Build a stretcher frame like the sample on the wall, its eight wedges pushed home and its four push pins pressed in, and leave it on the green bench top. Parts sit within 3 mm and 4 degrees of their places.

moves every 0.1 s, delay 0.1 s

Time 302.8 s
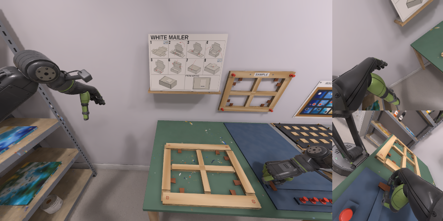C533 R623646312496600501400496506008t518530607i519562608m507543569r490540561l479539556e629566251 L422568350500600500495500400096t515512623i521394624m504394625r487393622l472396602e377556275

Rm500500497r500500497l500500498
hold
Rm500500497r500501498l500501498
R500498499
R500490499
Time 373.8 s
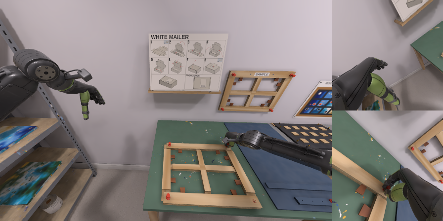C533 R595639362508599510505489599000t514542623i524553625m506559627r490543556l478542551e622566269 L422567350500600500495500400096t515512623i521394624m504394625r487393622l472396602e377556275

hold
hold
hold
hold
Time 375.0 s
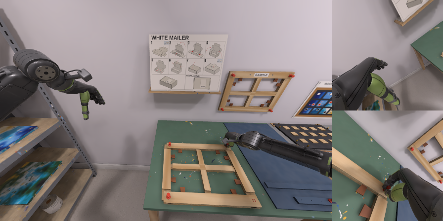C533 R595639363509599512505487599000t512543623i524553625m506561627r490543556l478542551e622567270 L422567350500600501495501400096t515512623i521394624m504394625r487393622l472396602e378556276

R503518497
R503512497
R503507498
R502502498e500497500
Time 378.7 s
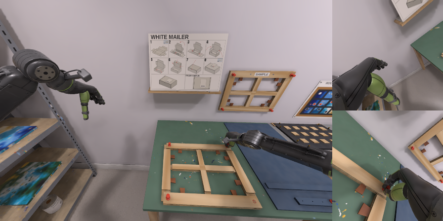C533 R595639361508599509505490599000t514542624i524553624m507560627r490543556l478542551e622566268 L422567350500600500495500400096t515512623i521394624m504394625r487393622l472396602e377556274

Rt499508497
Rm499491496
Ri499498499
R500499500
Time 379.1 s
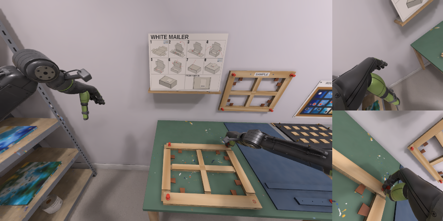C533 R595638361508599510505490599000t513542624i524553625m506560627r490543556l478542551e622566268 L422567350500600500495500400096t515512623i521394624m504394625r487393622l472396602e377556274

hold
hold
hold
R503497500
R506494500e500495501
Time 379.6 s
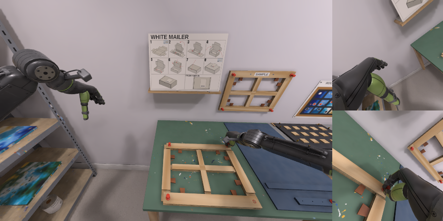C533 R595638361508599509505490599000t513542624i524553625m506560627r490543556l478542551e622566268 L422567350500600500495500400096t515512623i521394624m504394625r487393622l472396602e377556274

R507493501
R506495500
R503497499
Rt498508496
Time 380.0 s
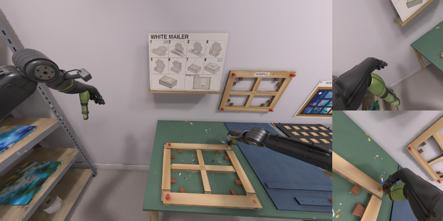C533 R598635362508599510505490599000t513542624i524553625m506560627r490543556l478542551e622564267 L422567350500600500495500400096t515512623i521394624m504394625r487393622l472396602e377556274

hold
hold
hold
R499499499502500501500
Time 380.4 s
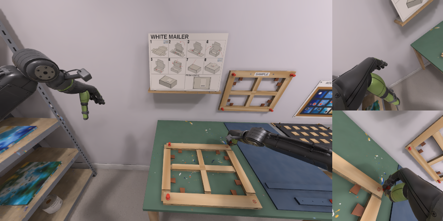C533 R598635362508599510505490599000t512542623i523553624m506560627r490543556l478542551e622564267 L422567350500600500495500400096t515512623i521394624m504394625r487393622l472396602e377556274

R498500498503500502500
R498500497503500503500
R497500498
R497500498502500502500
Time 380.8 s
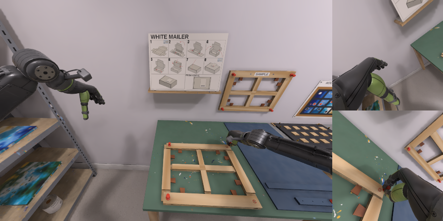C533 R597636361505599513505487599000t512541623i523553624m506560627r490543556l478542551e623564266 L422567350500600500495500400096t515512623i521394624m504394625r487393622l472396602e377556274

R497500498503500502500
R498500498503500502500
R498500498503500503500
R497500498
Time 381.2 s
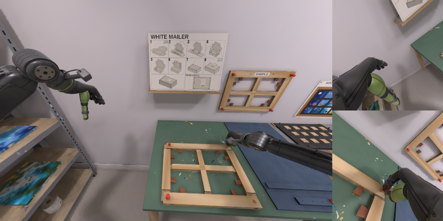C533 R596636361503599517506483598000t512541623i523553624m506560627r490543556l478542551e624566264 L422567350500600500495500400096t515512623i521394624m504394625r487393622l472396602e377556274

R497500498502499502500
R498501498
R499503498501500501500
R499504499
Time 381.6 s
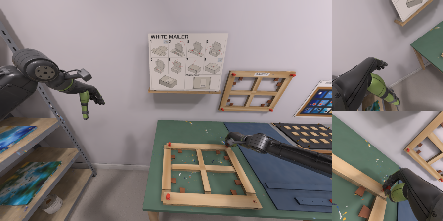C533 R595637361500598519505481598000t512541623i523553624m506560627r490543556l478542551e624567263 L422567350500600500495500400096t515512623i521394624m504394625r487393622l472396602e377556274

R500505499
R500506499
R500506499
R500509498t501510497
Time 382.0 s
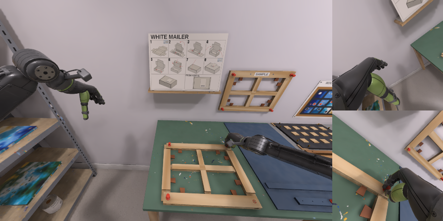C533 R595639361499598520506480598000t511542623i523553624m506560627r490543556l478542551e624568263 L422567350500600500495500400096t515512623i521394624m504394625r487393622l472396602e377556275

R500513498
R501516497t502511497i499497499m500489496
R501519497499500500500t506511496i499495498m500487494
hold
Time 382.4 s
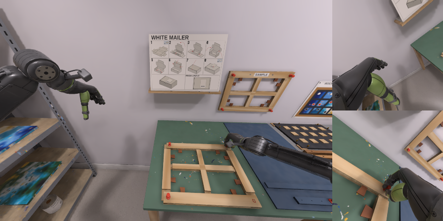C533 R595639362499598522506478598000t510544622i524554625m506561628r490543556l478542551e624569265 L422567350500600500495500400096t515512623i521394624m504394625r487393622l472396602e378556276

Rt506510497
R501514499m499486494
R501510499
R501505500
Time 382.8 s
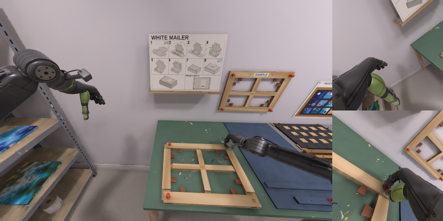C533 R595639362500598522506478597000t511544622i524554625m507562628r490543556l478542551e624569264 L422567350500600500495500400096t515512623i521394624m504394625r487393622l472396602e377556276

R501502500
R500502500
R500502499
hold
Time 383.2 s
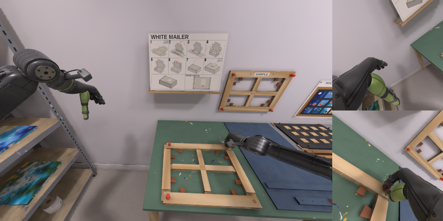C533 R595639361499598520506480598000t512543623i524553625m507561627r490543556l478542551e624568263 L422567350500600500495500400096t515512623i521394624m504394625r487393622l472396602e377556275

Rt504512496i499496499m499488495
hold
hold
hold
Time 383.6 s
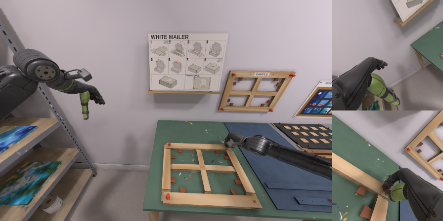C533 R595639361499598520506480598000t512543623i524553625m507561627r490543556l478542551e624568263 L422567350500600500495500400096t515512623i521394624m504394625r487393622l472396602e377556275

hold
R500499499t502511496i498496498
R500496499
R501495500t501510496i499497498m499490495
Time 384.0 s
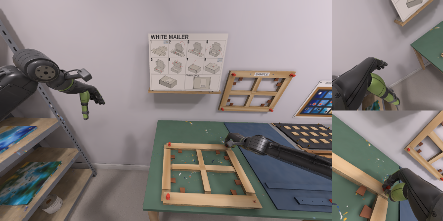C533 R595639361499598520506480598000t513542623i524554625m507560628r490543556l478542551e624568263 L422567350500600500495500400096t515512623i521394624m504394625r487393622l472396602e377556275

R501495500t501508497i499498499m499491496
R501499500
R500503499e498499504
R500506499
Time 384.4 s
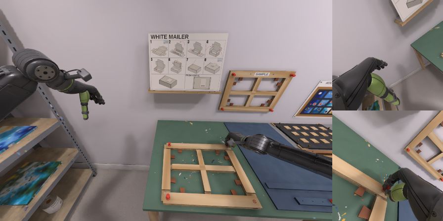C533 R595638361499598520506480598000t512542623i523554625m506560627r490543556l478542551e624568263 L422567350500600500495500400096t515512623i521394624m504394625r487393622l472396602e377556275

R500507499t500509497
R500509498
R500512498t501510496i500497499m500490496
R500515498t501511496i499496499m500489495
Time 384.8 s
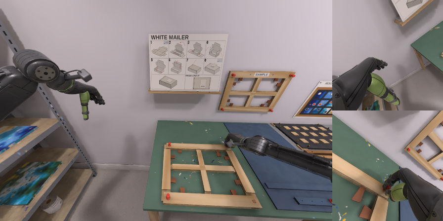C533 R595640362499598521505479598000t511543623i523554625m506561628r490543556l478542551e624568264 L422567350500600500495500400096t515512623i521394624m504394625r487393622l472396602e377556275

R501517497t502511496m500488495
Rt506510497i498494498m500486494
hold
R502509499m499486494
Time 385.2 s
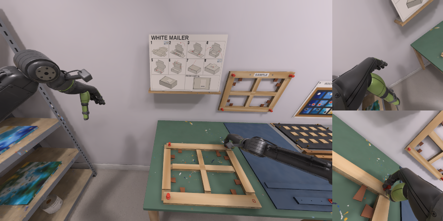C533 R595641362500598522505478597000t510544622i524555625m507562628r490543556l478542551e624570265 L422567350500600500495500400096t515512623i521394624m504394625r487393622l472396602e377556276

R502505499
R502500500
R502497500
R501497500
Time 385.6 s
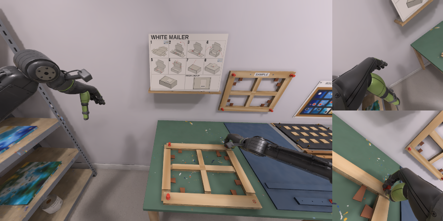C533 R595641361500598520505480598000t511543623i524554625m506562628r490543556l478542551e624569264 L422567350500600500495500400096t515512623i521394624m504394625r487393622l472396602e377556275

R500497499t505509497i499495498m500488495
Rt504507498i499497499m500489496
hold
hold
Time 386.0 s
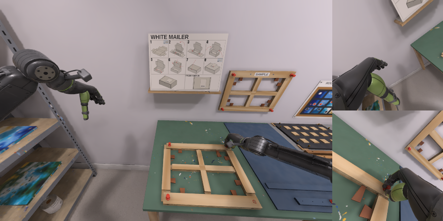C533 R595640361500598520506480598000t512543623i524554625m507561628r490543556l478542551e624569264 L422567350500600500495500400096t515512623i521394624m504394625r487393622l472396602e377556274

R500498499
hold
Rt502504499i500498499m500495498
Rt500501500i500500499m500501500
Rt500498500i500502500m500502500
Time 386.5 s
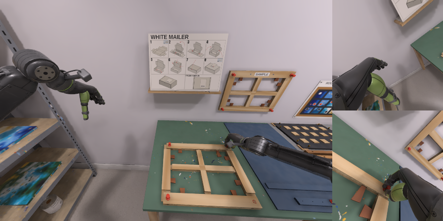C533 R595640361499598520505480598001t512542623i524554625m507561628r490543556l478542551e624569263 L422567350500600500495500400096t515512623i521394624m504394625r487393622l472396602e377556274

Rt500496500i500505501m500504500
Rt501488500i501511500m500508498r500499502l500499501
Rt502486501i501514500r501496503l501498505
Rt503489501i500509500m500503498r500499505l500499503
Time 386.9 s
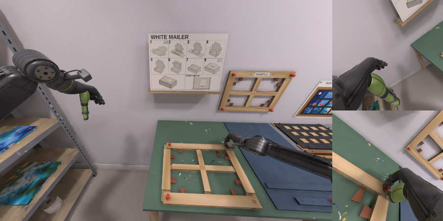C533 R595640361499598520506480598010t512537623i524559625m507566628r490543556l478542551e624568264 L422567350500600500495500400096t515512623i521394624m504394625r487393622l472396602e377556274

R500499499i499503501m500499499r500499503l501499506
Ri499499500r500501505l501499504
hold
Rt501499500r500501503l500500502
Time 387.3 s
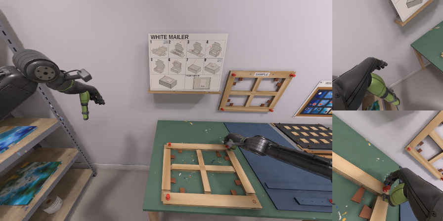C533 R595640361499598520506480598026t514527624i524568626m507568626r490541561l479540557e624568264 L422567350500600500495500400096t515512623i521394624m504394625r487393622l472396602e377556274

Rt501499500r500500502l500500501
R500498499l500500501
hold
R500494499r500499501
